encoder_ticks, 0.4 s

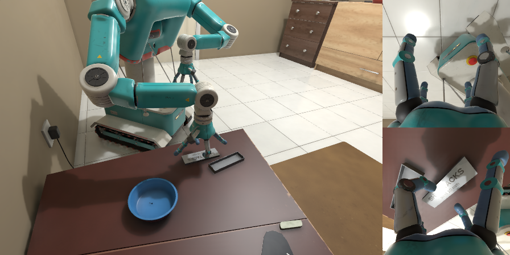R joints 43 57 -24 96 56 -88 -102, 510 -383 35, 0 1 -100, -67 74 1, 50, tips 0 -32 112, 92 0 112, 0 32 112, -95 0 110. L joints 89 16 -85 117 -121 93 30, 289 -17 92, 0 0 -100, 0 -100 0, 126, tips 0 73 123, 73 0 123, 0 -73 123, -73 0 123. Torso joints 14. Camera 672 -888 496, -31 76 -57, 92 39 2
2535,2692,1780,3146,2686,1047,891,50,0,-32,112,92,0,112,0,32,112,-95,0,110,3056,2232,1080,3380,672,3110,2388,126,0,73,123,73,0,123,0,-73,123,-73,0,123,14

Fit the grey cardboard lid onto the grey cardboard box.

2529,2663,1758,3099,2653,1087,895,50,0,-32,112,95,0,109,0,32,112,-96,0,108,3056,2232,1080,3380,672,3110,2388,126,0,73,123,73,0,123,0,-73,123,-73,0,123,14
